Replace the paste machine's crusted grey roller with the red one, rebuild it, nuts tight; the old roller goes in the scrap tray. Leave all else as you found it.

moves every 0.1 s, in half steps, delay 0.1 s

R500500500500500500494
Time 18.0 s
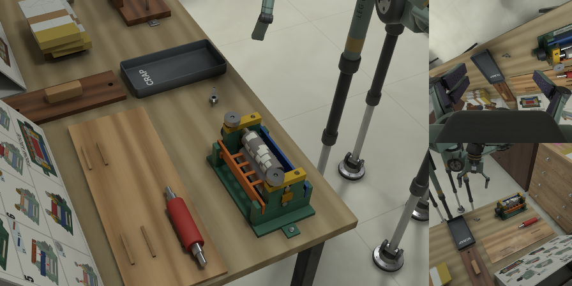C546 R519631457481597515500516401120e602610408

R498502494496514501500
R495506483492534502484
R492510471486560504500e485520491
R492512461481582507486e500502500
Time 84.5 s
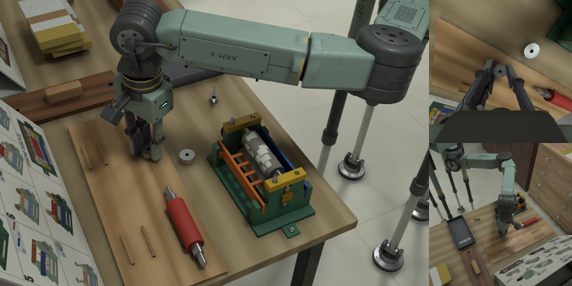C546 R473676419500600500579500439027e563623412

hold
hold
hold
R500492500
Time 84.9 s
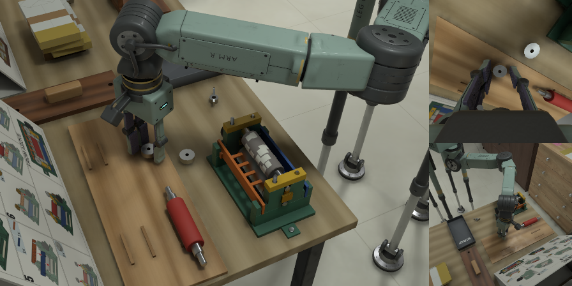C546 R473676419500600500579500439037e563623412

R500476500
R507458496497510503503
R522444488491524506500
R545436474484546510509
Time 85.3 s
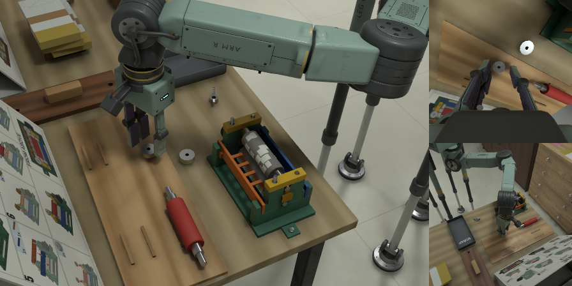C546 R475668417497600497574500432040e566619412

R570436459474572517500e606480472
R586442451465588517510
R590446448463592510500
R590454450467592498511
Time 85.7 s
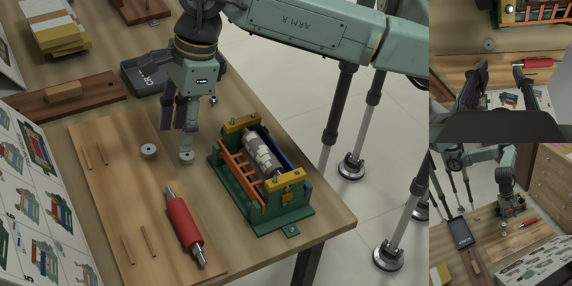C546 R493654407479596481522485404053e593615406

R592464449474592486500
R594476449485594473512
R594488449499594463500
R596498450508596459511
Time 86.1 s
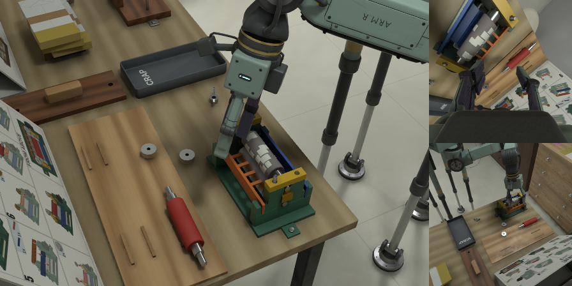C546 R513648396481597484451476416069e611617407

R595502452516594459500e516488506
R577514461518578466505e511476510
R543534476513546480500e510488506
R516544492506518492500e507496502
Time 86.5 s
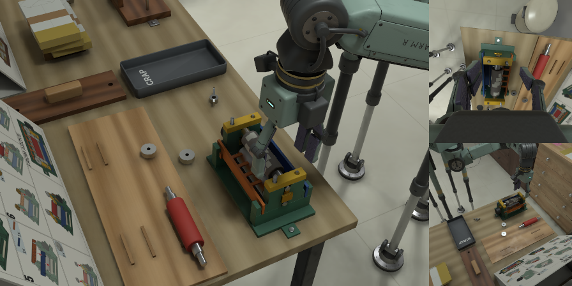C546 R529652388499600499412498453077e615615408

R504538499501506498500e507496502
R502524499e505494503
hold
R500502500500500500481
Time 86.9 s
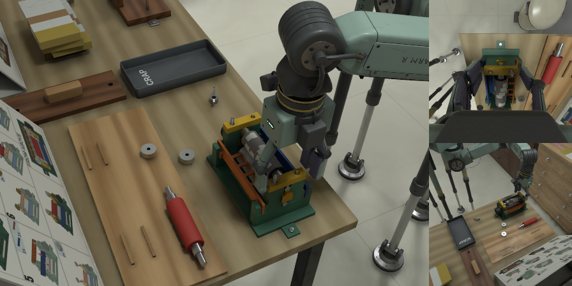C546 R530657388500600500410500456077e616614408

hold
hold
hold
hold
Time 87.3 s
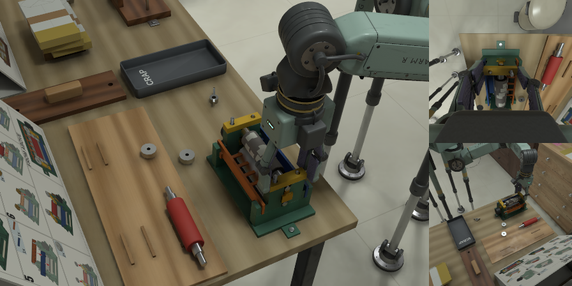C546 R530657388500600500410500456065e616614408

hold
hold
hold
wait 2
R500490500
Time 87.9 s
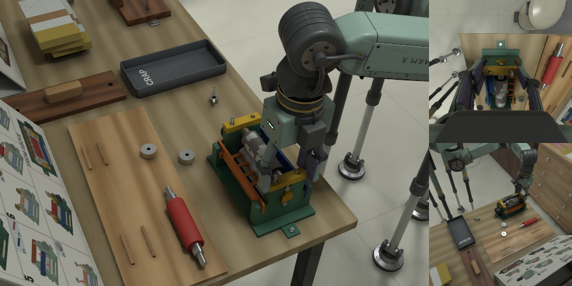C546 R530657388500600500410500456065e616614408

R500478500
R500466500
R496458501
R481460505
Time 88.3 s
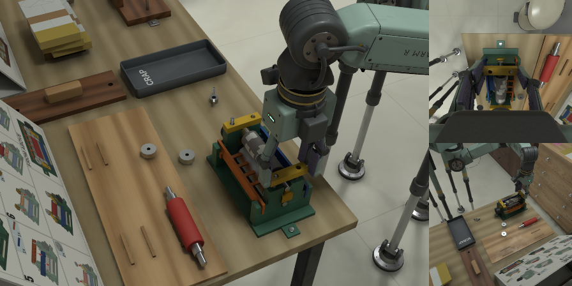C546 R530652388500600500410500456065e615611409

R461470510
R431496522
R408520528
R398532531
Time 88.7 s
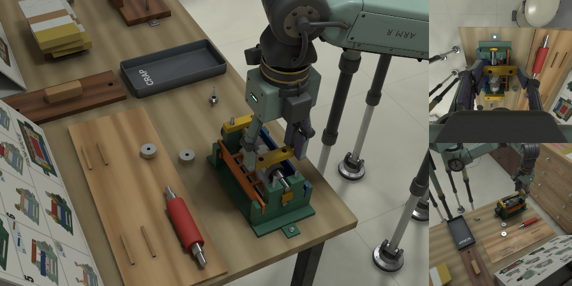C546 R518648391500600500410500456065e601609408

R397534531
R395532532
R395532532
R398534531
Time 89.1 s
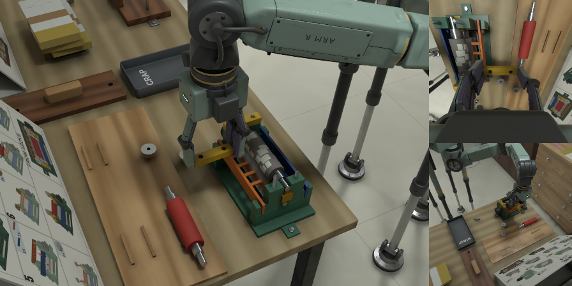C546 R495655398501600500410501456065e580612409

R402538530
R424552524
R454564512
R479564506
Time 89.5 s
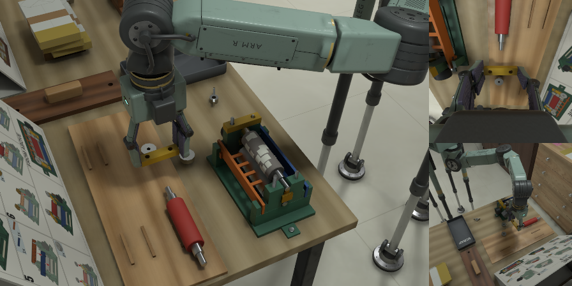C546 R477665404501600500410501456065e565618413

R492554502
R500540500
R501524498
R502512499
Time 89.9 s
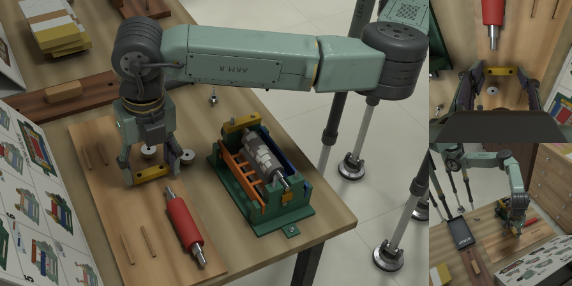C546 R475676405500600500410500456065e565622411

hold
hold
hold
R500502500500500500511
hold
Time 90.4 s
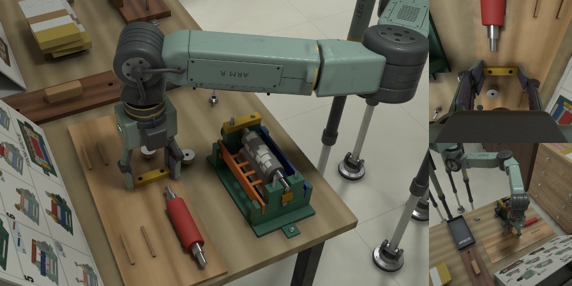C546 R476677405500600500410500456065e566622411

hold
hold
hold
hold
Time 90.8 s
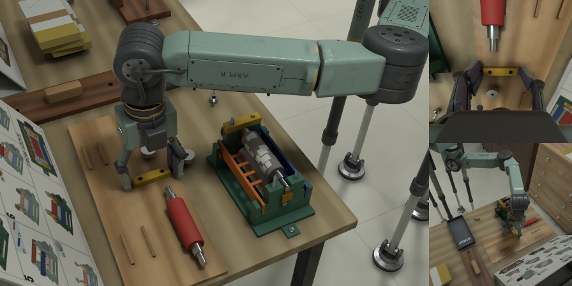C546 R476677405500600500410500456076e566623411

R500490500
R500476500
R498454501
R498434501
R507420502
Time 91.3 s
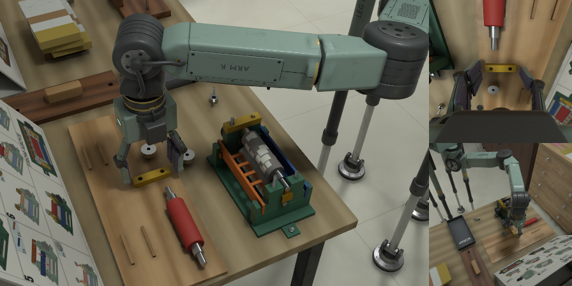C546 R475670405500600500410500456076e565618413

R518416506
R545426515
R578448529
R598466536
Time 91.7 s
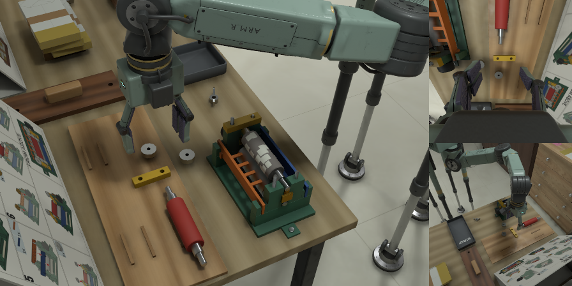C546 R482653407499600499410499456076e574610412

R610474540
R611482543
R606490541
R583510532
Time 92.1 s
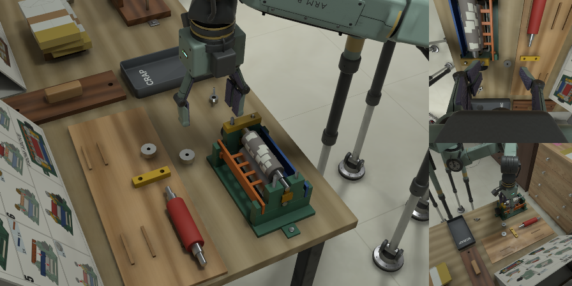C546 R506648416499600499410498456076e597606410

R543538516
R512552505
R501544502
R500526500
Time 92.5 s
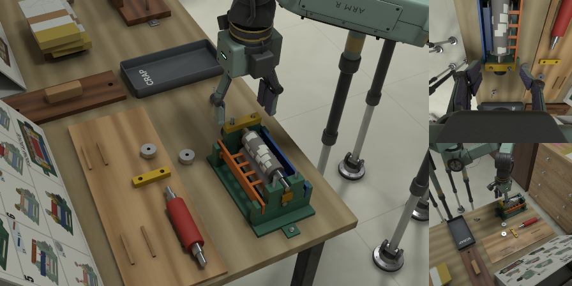C546 R514655419500600499410499456076e603610408

hold
R500502500500500500481
hold
hold
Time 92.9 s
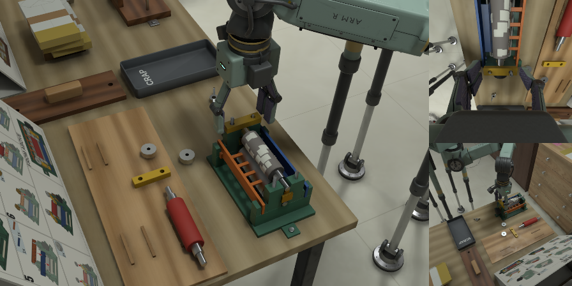C546 R514657419500600500410500456074e603611408

hold
hold
hold
hold
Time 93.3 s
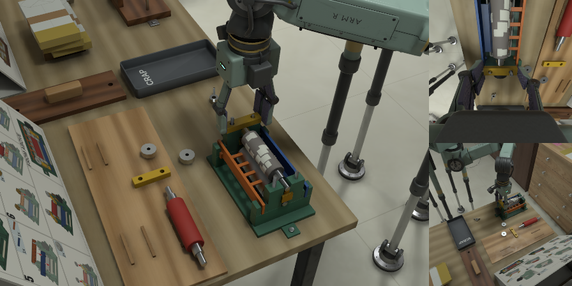C546 R514657419500600500410499456065e603611408

hold
hold
hold
R500490500
R500478500
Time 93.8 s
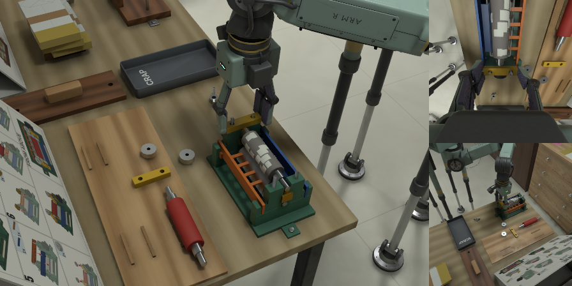C546 R514657419500600500410500456065e603610408

R500466500
R496458501
R479460507
R457470515
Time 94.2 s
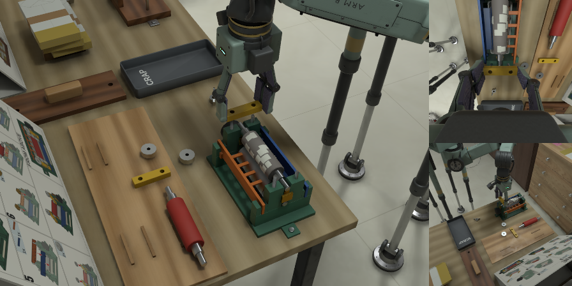C546 R512648420500600500410500456065e600607409

R427498523
R405522531
R394534536500500500500
R388536538
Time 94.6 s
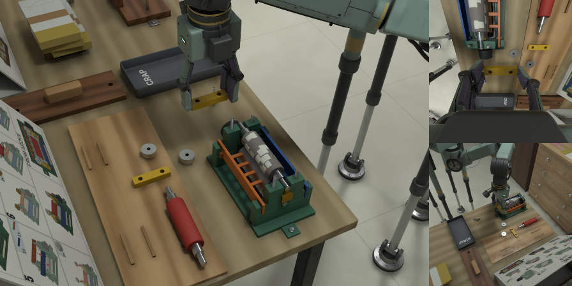C546 R493651426501600500410501456065e581606412

R391536535
R393534534
R393534534
R394536536
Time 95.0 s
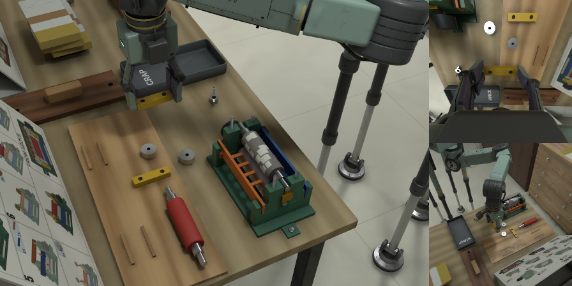C546 R470659434501600501410501456065e557611419

R405546531
R426556524
R460560513
R486556504
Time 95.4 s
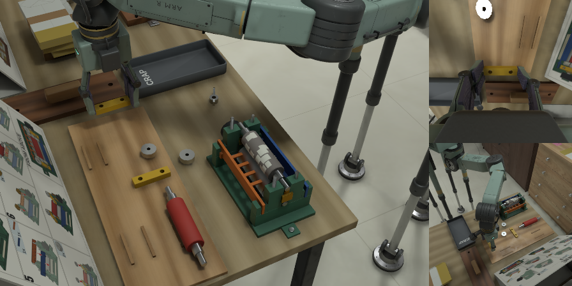C546 R454670440501600500410501456065e542618427

R500544500
R502528499
R499514498
hold
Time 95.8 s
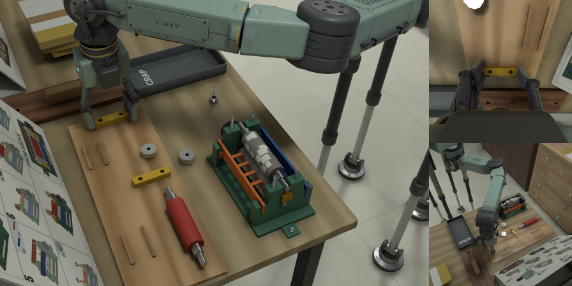C546 R454677439500600500410500456065e543621425

R500502500
hold
R502502499500500500511
hold
hold
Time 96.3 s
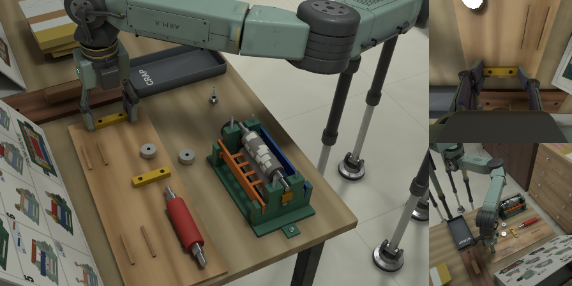C546 R454677439500600500410500456067e543621425

hold
R500496500
R498484501
R498466501
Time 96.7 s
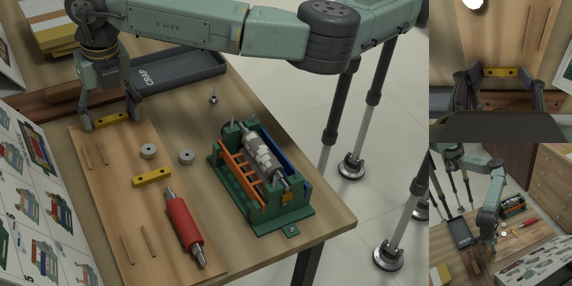C546 R454676439500600500410500456076e543620425

R500442500
R502424499
R502412501
R506412498500500500497
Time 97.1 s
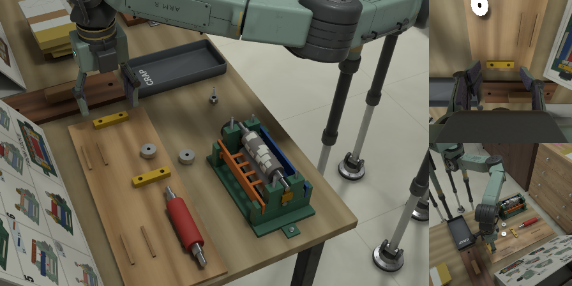C546 R454662439500600500410500456076e543613428

R523416492497500505497
R545424484496500509492
R575450472493500514500
R600474464490500517493
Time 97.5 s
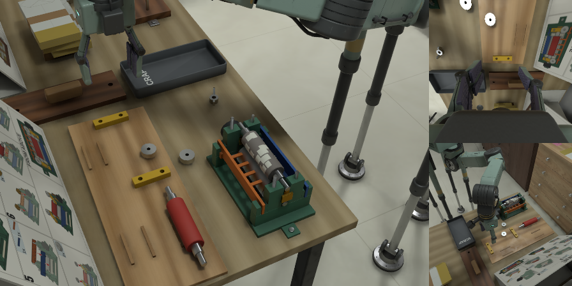C546 R461645437494600498410494456068e555604423

R612492461490500519500e639506431
R612498461491500521493e638538433
R613502458491500521500e642540449
R615502458489500521492e651532467
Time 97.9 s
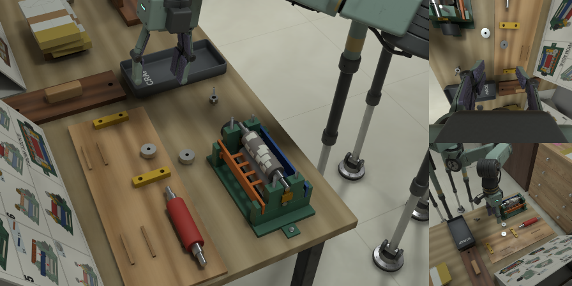C546 R485643428478597489413476457058e586609410

R614500460489500521500
R614500460491500521491
R613502458490500519500
R613502458490500519492
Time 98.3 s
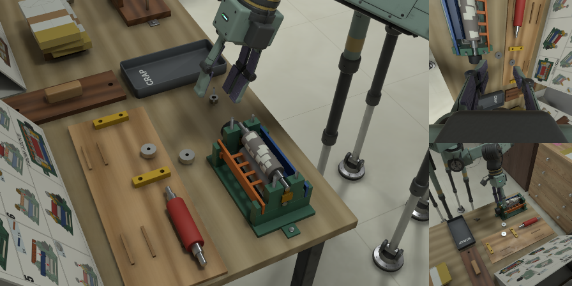C546 R510643419462591481419458460046e620617408

R607508458491500521500
R592520455490500519497
R543546460493500512500
R492566469497500505500
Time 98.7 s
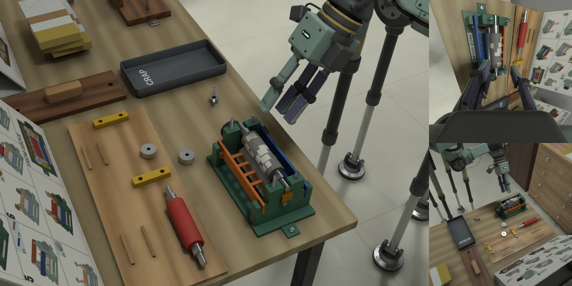C546 R531646409449582475426443464039e644634415

R469564477
R471550483e476528486
R476536488e480520489
R483526492e488514493
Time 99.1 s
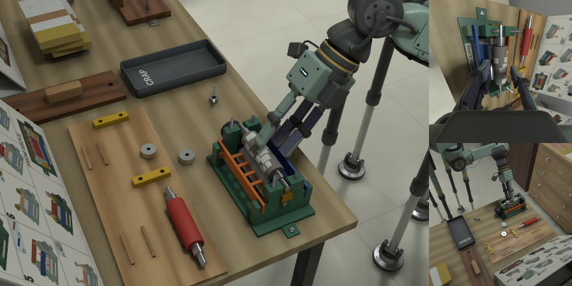C546 R525658405448582475426442464039e641640412

R491514496e497506497
R498504501500500500481
R500500500
hold
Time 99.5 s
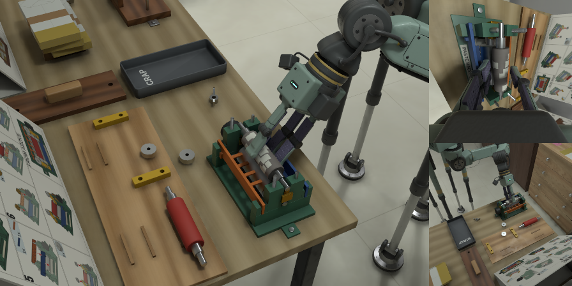C546 R524661404448582475426443464039e640641412

hold
hold
hold
hold
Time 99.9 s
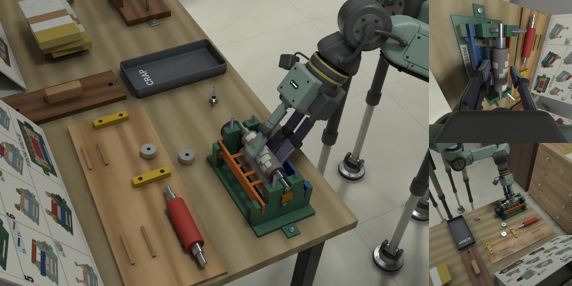C546 R524661404448582475426443464034e640641412

hold
hold
hold
hold
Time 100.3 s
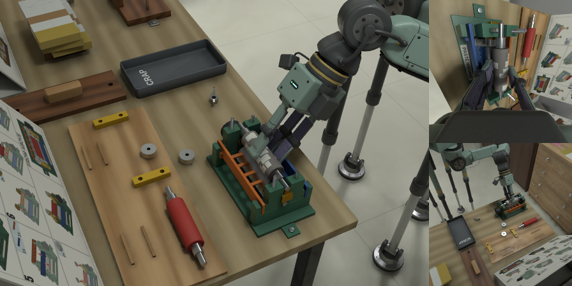C546 R524661404448582475426443464029e640641412

hold
hold
hold
R500486500
R500468500
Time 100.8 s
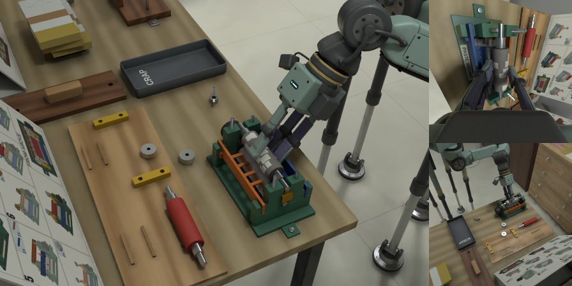C546 R523660404449582475426443464029e640640412

R501444502501498502500
R496430507502496501500
R481438532510484506500
R464458561517470510500
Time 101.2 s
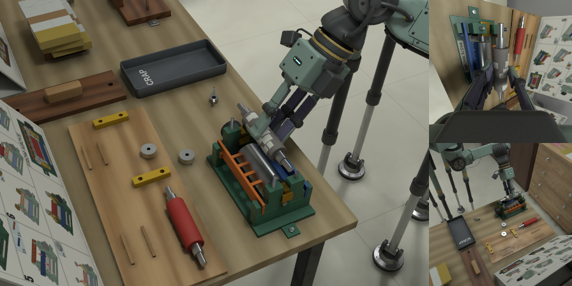C546 R522647407448582475430443458029e636632411

R451480583524460512500
R442492596528454513500
R441500600532450512500
R443504598534450510500
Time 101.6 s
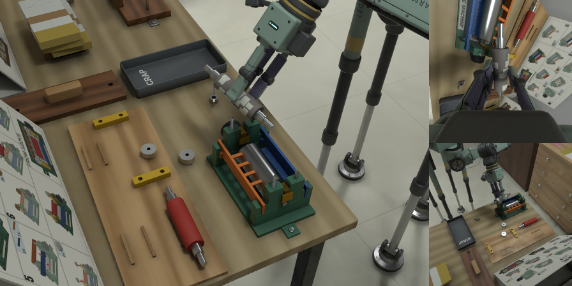C546 R510645427450583474454450427029e620619407

R443508598536450505500
R443512600541448500500
R443516600544448493500e379464511
R445520597544450486500e369494512
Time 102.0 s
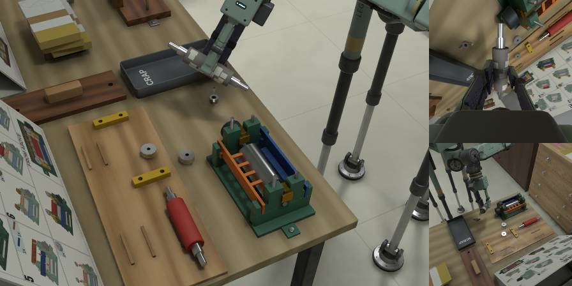C546 R498648449460590482487475404029e595609409

R447522597544450480500e363518513
R448526594545450474500e374516523
R451526589540450471500e391506533
R454526584536452472500
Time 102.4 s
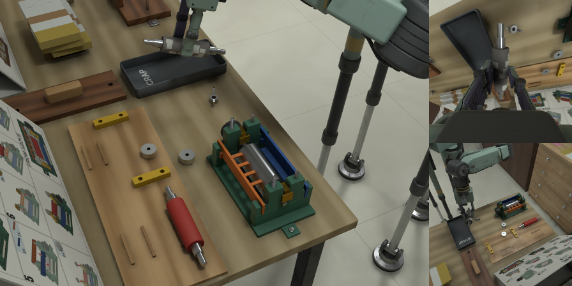C546 R486653470483598502524506403029e567611414

R467542562525464477500
R479556539515478486500
R490550519507490494500
R497532505502496499500
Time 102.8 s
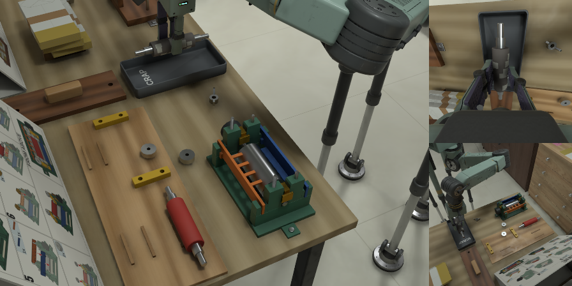C546 R481664480494599512543513411029e556615418

R501516498
R501504498
hold
hold
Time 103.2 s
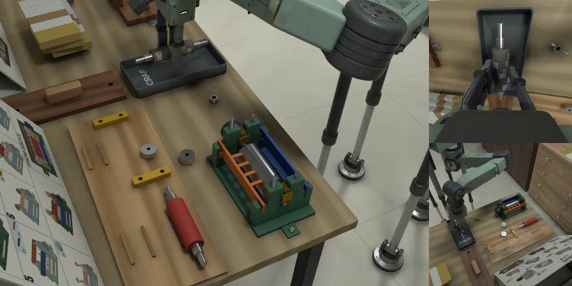C546 R481666480494599512544514411029e556616417

R500508500
R500520500
R502532499
R501536498
R500532500
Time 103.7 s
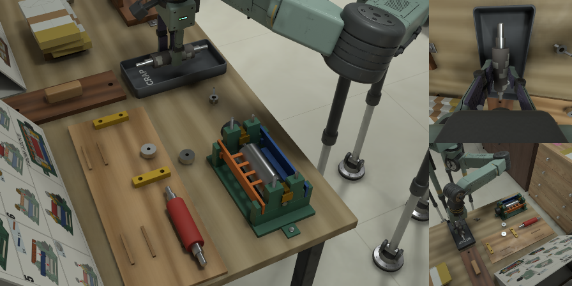C546 R481671480494599512544514411029e556619417

R500522500
R500508500
hold
hold
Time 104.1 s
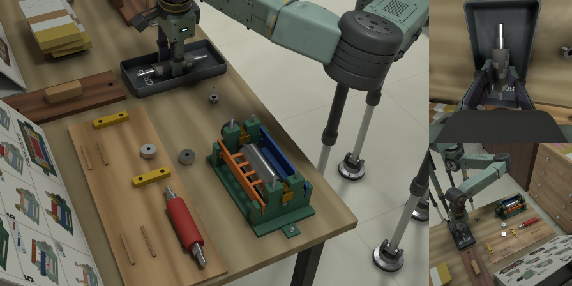C546 R481675479494599512544514411029e556621416

R500500500500500500510
hold
hold
hold
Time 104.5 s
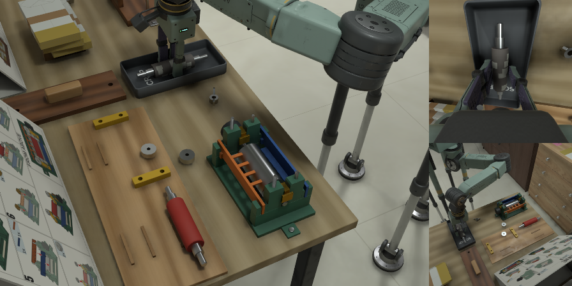C546 R481675479494599512544514411039e556621416

hold
hold
R500498500
R500492500
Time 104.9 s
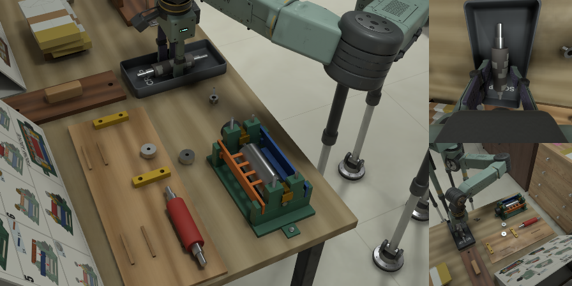C546 R481675479494599512544514411039e556620416

R500482500
R500474500
R500460494499502502500
R502446483495508505500
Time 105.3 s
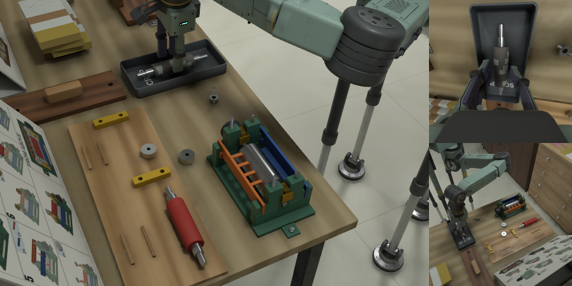C546 R481669479493599512543514411039e557618417

R505444457487518514500
R508454421474532526500
R512466402465542532500
R512468396461544531500e587498469
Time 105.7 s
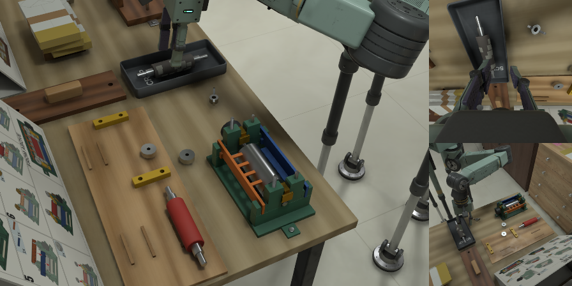C546 R483659464477597498521503402039e569612413

R513470393460544527503
R512470389456544522500
R514472389458544513500
R514474387462546506500
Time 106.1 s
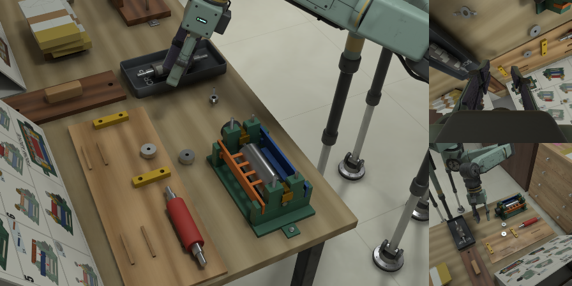C546 R486652440458588480489473404042e589614407

R516480386466546496500
R516486388472544487500
R516490388480546478500
R517494384486548471500
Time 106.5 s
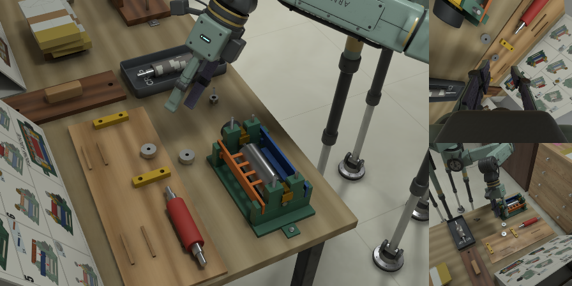C546 R489649415457587477455458421042e600617406

R519498383493550465500
R519502390498552461500
R516508395501550463503
R513516399504548466500
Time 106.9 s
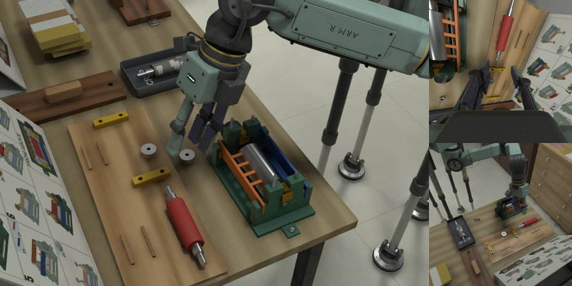C546 R493649390475596489420473446043e594617406

R507536424504536474500
R496562462501518487500
R490566486
R491550496
